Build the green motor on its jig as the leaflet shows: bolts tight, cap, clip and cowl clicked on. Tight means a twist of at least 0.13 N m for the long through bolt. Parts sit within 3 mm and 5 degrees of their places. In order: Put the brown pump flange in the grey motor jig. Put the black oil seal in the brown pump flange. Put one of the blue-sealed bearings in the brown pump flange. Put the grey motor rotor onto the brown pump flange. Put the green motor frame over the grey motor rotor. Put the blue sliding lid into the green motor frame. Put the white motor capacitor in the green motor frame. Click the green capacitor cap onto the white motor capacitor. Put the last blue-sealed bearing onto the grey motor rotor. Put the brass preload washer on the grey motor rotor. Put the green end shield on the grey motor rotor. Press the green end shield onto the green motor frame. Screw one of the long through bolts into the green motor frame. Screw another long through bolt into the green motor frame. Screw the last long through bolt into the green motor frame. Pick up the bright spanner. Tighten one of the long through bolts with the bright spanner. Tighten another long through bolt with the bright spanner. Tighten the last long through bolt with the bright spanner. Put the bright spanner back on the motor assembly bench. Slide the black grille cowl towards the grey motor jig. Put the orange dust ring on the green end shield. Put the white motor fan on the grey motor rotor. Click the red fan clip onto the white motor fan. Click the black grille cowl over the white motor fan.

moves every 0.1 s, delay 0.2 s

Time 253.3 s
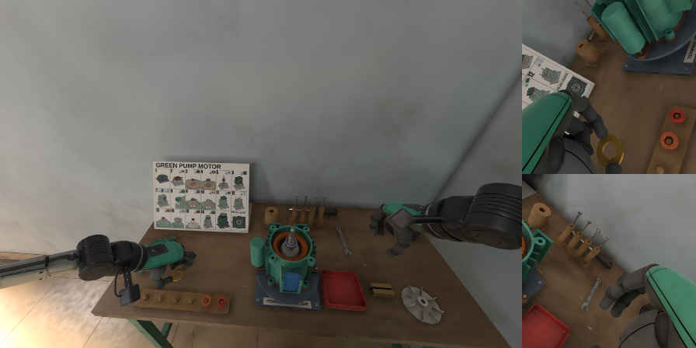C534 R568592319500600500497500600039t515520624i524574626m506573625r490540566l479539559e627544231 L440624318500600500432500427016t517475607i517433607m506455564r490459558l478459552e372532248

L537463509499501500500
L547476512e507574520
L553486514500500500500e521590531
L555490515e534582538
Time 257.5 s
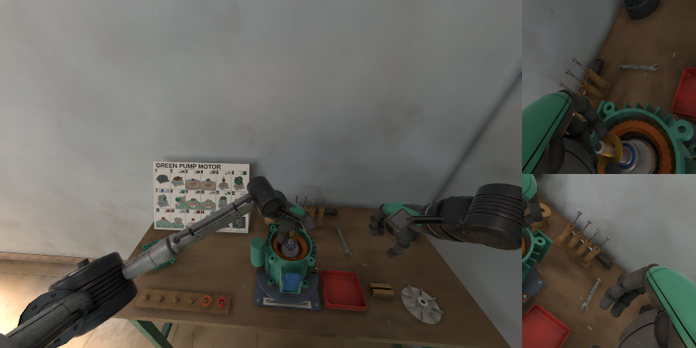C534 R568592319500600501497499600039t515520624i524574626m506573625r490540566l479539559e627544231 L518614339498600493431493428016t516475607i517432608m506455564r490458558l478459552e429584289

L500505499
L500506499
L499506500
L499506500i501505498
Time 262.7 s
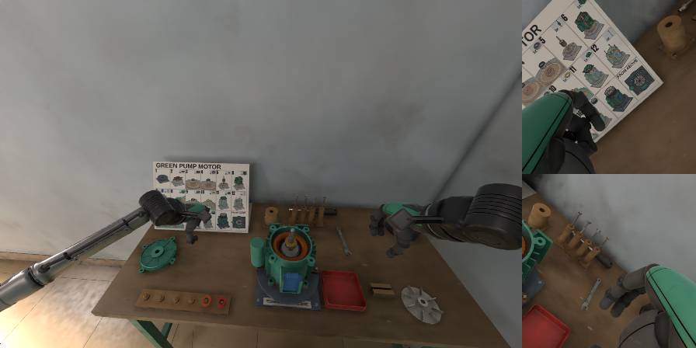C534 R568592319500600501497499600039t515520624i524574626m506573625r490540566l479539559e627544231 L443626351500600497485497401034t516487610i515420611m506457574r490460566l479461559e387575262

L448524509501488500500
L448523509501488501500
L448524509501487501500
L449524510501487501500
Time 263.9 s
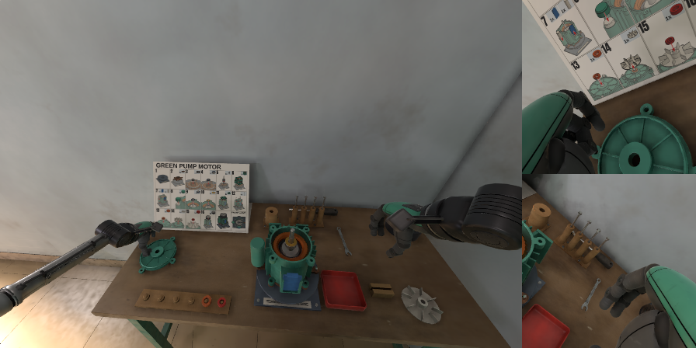C534 R568592319500600501497499600039t515520624i524574626m506573625r490540566l479539559e627544231 L395655359500600500524500403034t516487610i515420611m506457574r490460566l479461559e387577257

hold
hold
L501502500500505501500
L501506500500510501500
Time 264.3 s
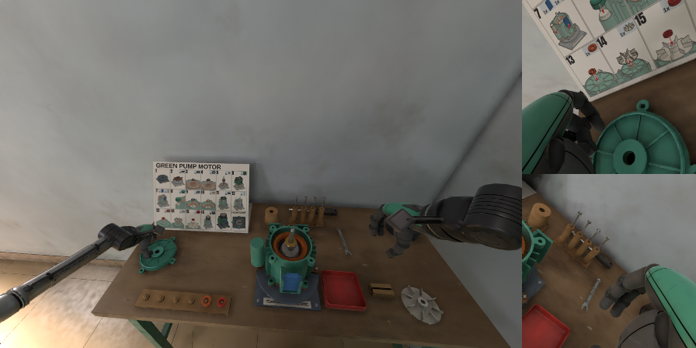C534 R568592319500600501497499600039t515520624i524574626m506573625r490540566l479539559e627544231 L395658359501600500525499403034t516487610i515420611m506457574r490460566l479461559e388578258

L501509500500514500500
L502510500500515500500
L502511500501513500500
L501513500501511500500
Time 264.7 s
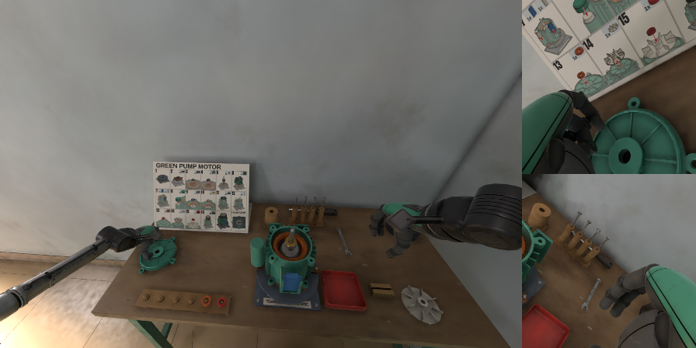C534 R568592319500600501497499600039t515520624i524574626m506573625r490540566l479539559e627544231 L395660359500600499511499401034t516487610i515420611m506457574r490460566l479461559e388578259

L501516500
L501516500
L501512500
L500504500500500500500
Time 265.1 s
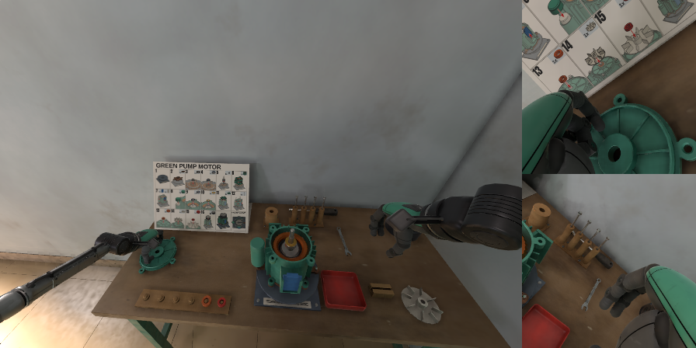C534 R568592319500600501497499600039t515520624i524574626m506573625r490540566l479539559e627544231 L395666359500600500499500400034t516487610i515420611m506457574r490460566l479461559e389578261

hold
hold
L500500500
L500501500
L500503500
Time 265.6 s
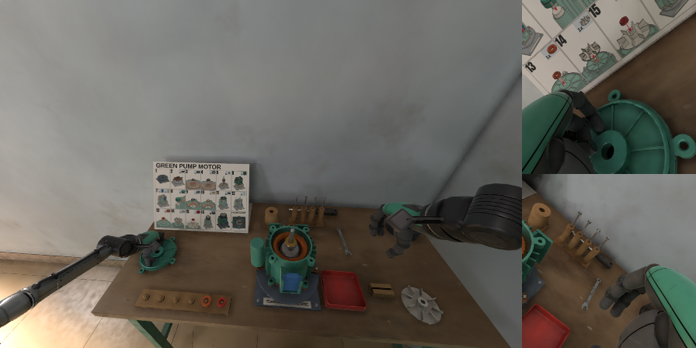C534 R568592319500600501497499600039t515520624i524574626m506573625r490540566l479539559e627544231 L395668359500600500499500400034t516487610i515420611m506457574r490460566l479461559e391579262

L500505500
L500500500
hold
hold
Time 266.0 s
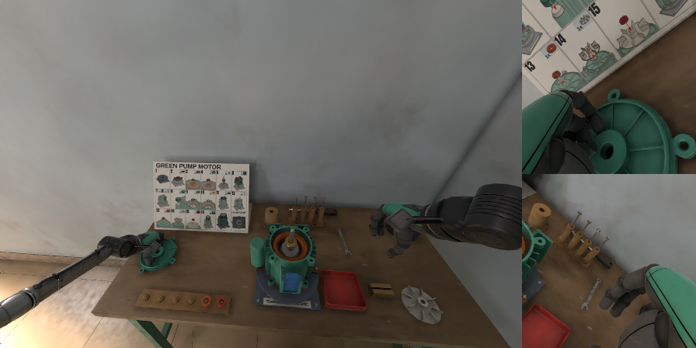C534 R568592319500600501497499600039t515520624i524574626m506573625r490540566l479539559e626544231 L395668360500600500499500400034t516487609i515420611m506457574r490460566l479461559e391580262

L500500500
hold
hold
Lt500499499i500501498
Lt501495497i501505497
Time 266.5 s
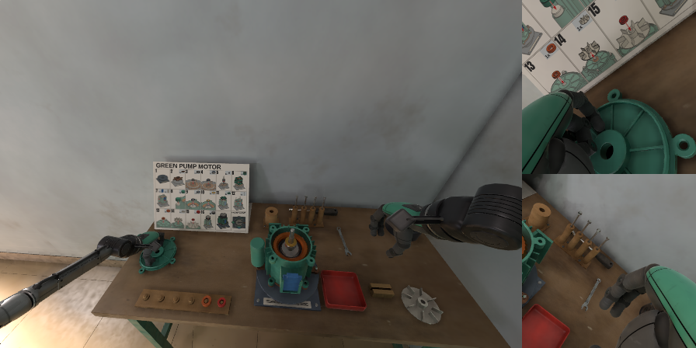C534 R568592319500600501497499600039t515520624i524574626m506573625r490540566l479539559e627544231 L395668359500600500499500400034t516487610i515420611m506457574r490460566l479461559e391580262

hold
L500500500t501495498i501504499
Li500505499
L500500500t500494499i501507498
L500501500t501484496i503515494m500500497r500500497l500500498
Lt502475492i504522489
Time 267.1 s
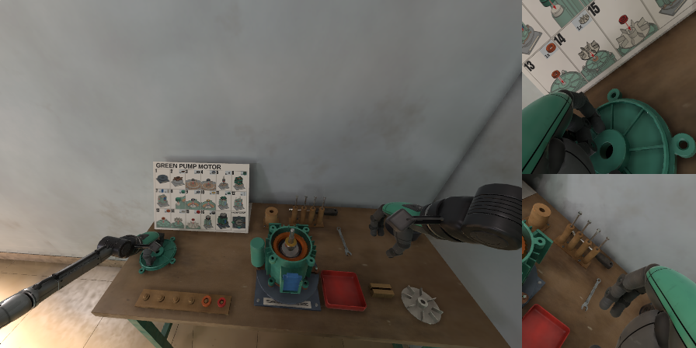C534 R568592319500600501497499600039t515520624i524574626m506573625r490540566l479539559e627544231 L395668359500600500499500400026t516482607i516425608m506457574r490460566l479461559e391580262

L500502500t502475492i504522490m500500497r500500497l501500497
Lt502474491i504524489m500500497r500500497
Lm500500497l501499498
L500501501m500500497r500500497l501499498
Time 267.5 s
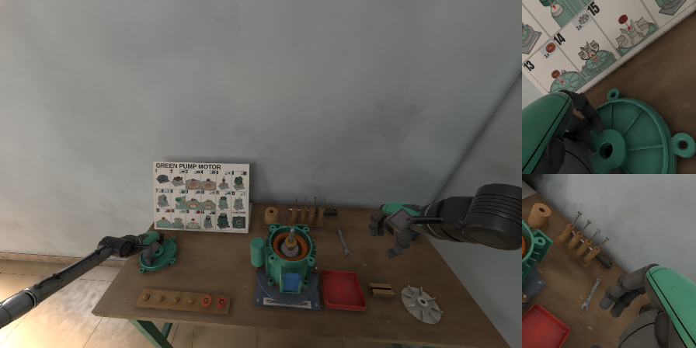C534 R568592319500600501497499600039t515520624i524574626m506573625r490540566l479539559e626544232 L395669360500600500499500400025t516481607i516426607m506457570r490460562l479461556e391580262

Lm500500497l500500498
Lm500500497r500499497l500500498
hold
Lm500499497r500499498l500499498
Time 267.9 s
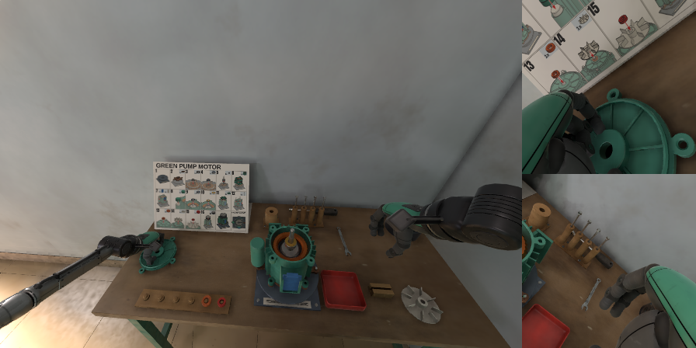C534 R568592319500600501497499600039t515520624i524574626m506573625r490540566l479539559e627544231 L395669359500600500499500400024t516481607i516426608m506456566r490460559l479460554e391580262

hold
hold
L500491500m500499499r500499499l500499499
L502479499
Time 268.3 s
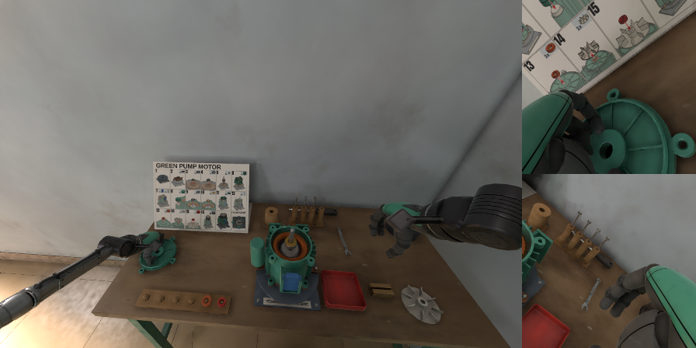C534 R568592319500600501497499600039t515520624i524574626m506573625r490540566l479539559e627544231 L395669359500600500499500400025t516481607i516426608m506456563r490459557l478459552e391580262

L512467499501502500500
L525460496500503500500t503474489r499499499
L537460493500504500500
L543462492500504500500
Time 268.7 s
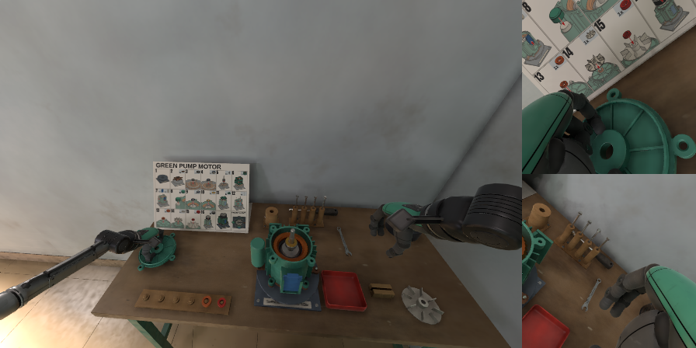C534 R568592319501600500497500600039t515520624i524574626m506573625r490540566l479539559e627544231 L399660359500600500497500400025t516481608i516426608m506455562r490458556l478458551e388577259

L546466491500505499500
L546466492500505499500
L546467492500505500500
L546466492500504500500
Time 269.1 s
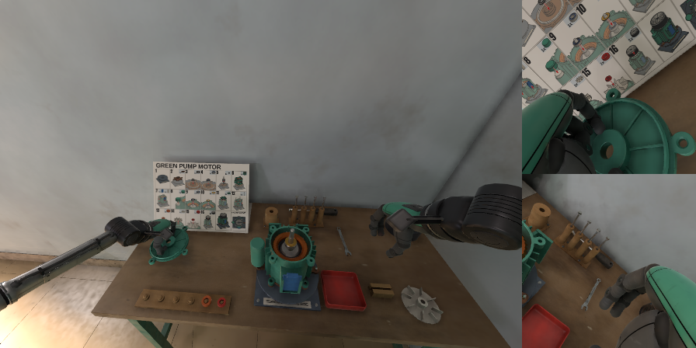C534 R568592319500600500497500600039t515520624i524574626m506573625r490540566l479539559e627544231 L418645355500600500491500400025t517480608i516426608m506455562r490457556l478458551e384572256

L547466491500504500500
L546466491500505500500
L547467492499505500500
L546467492499505499500
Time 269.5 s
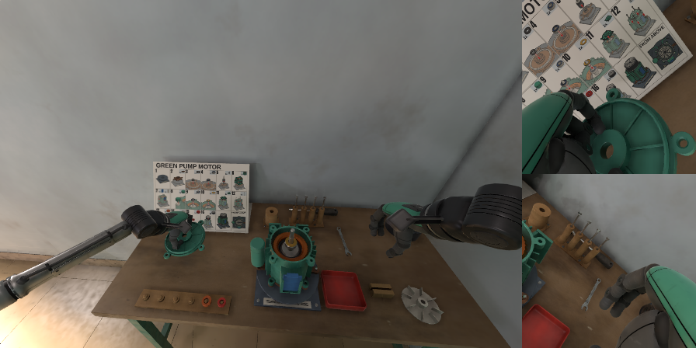C534 R568592319500600500497500600039t515520624i524574626m506573625r490540566l479539559e627544231 L437632352500600501485500401025t517480608i516426608m506455562r490457556l478458551e385573258

L546466492500505499500
L546466491500505500500
L547467491500505500500
L546467491500505500500e521507524
